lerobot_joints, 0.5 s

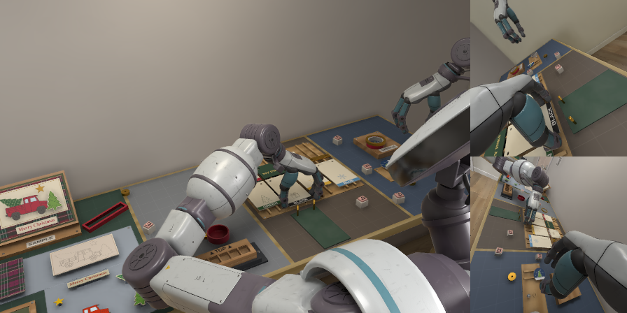R joints 125 74 -76 93 114 -74 -41, 729 -443 162, 0 0 -100, 51 86 0, 39, tips 22 28 153, 33 88 154, 9 88 154. L joints 102 29 -61 98 86 -74 -26, 728 -50 21, 1 -1 -100, -6 100 -1, 82, tips 22 -6 154, 34 -108 155, 9 -107 154. Torso joints 277. Base. Camera -238 490 819, 81 -29 -51, -37 -93 -5
{"right_j1.pos": 125.0, "right_j2.pos": 73.6, "right_j3.pos": -75.9, "right_j4.pos": 92.7, "right_j5.pos": 114.0, "right_j6.pos": -74.1, "right_j7.pos": -40.9, "right_grip.pos": 33, "right_thumb_x.pos": 21.7, "right_thumb_y.pos": 28.4, "right_thumb_z.pos": 153.0, "right_index_x.pos": 33.5, "right_index_y.pos": 88.1, "right_index_z.pos": 154.4, "right_middle_x.pos": 8.7, "right_middle_y.pos": 88.0, "right_middle_z.pos": 154.3, "left_j1.pos": 102.0, "left_j2.pos": 29.4, "left_j3.pos": -61.4, "left_j4.pos": 98.2, "left_j5.pos": 86.2, "left_j6.pos": -73.8, "left_j7.pos": -26.1, "left_grip.pos": 69, "left_thumb_x.pos": 21.6, "left_thumb_y.pos": -5.9, "left_thumb_z.pos": 153.5, "left_index_x.pos": 33.8, "left_index_y.pos": -108.5, "left_index_z.pos": 154.8, "left_middle_x.pos": 9.2, "left_middle_y.pos": -107.1, "left_middle_z.pos": 154.0, "t1.pos": 276.8, "forward.pos": 0.0, "left.pos": 0.0, "turn_left.pos": 0.0}

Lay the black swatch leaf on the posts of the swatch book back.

{"right_j1.pos": 125.0, "right_j2.pos": 73.5, "right_j3.pos": -75.9, "right_j4.pos": 92.7, "right_j5.pos": 114.0, "right_j6.pos": -74.1, "right_j7.pos": -40.9, "right_grip.pos": 33, "right_thumb_x.pos": 21.8, "right_thumb_y.pos": 28.0, "right_thumb_z.pos": 153.1, "right_index_x.pos": 33.5, "right_index_y.pos": 88.4, "right_index_z.pos": 154.4, "right_middle_x.pos": 8.7, "right_middle_y.pos": 88.3, "right_middle_z.pos": 154.4, "left_j1.pos": 101.2, "left_j2.pos": 30.6, "left_j3.pos": -61.3, "left_j4.pos": 102.1, "left_j5.pos": 85.4, "left_j6.pos": -73.7, "left_j7.pos": -23.4, "left_grip.pos": 67, "left_thumb_x.pos": 21.6, "left_thumb_y.pos": -6.9, "left_thumb_z.pos": 153.5, "left_index_x.pos": 33.8, "left_index_y.pos": -107.3, "left_index_z.pos": 154.8, "left_middle_x.pos": 9.2, "left_middle_y.pos": -106.0, "left_middle_z.pos": 154.2, "t1.pos": 276.8, "forward.pos": 0.0, "left.pos": 0.0, "turn_left.pos": 0.0}
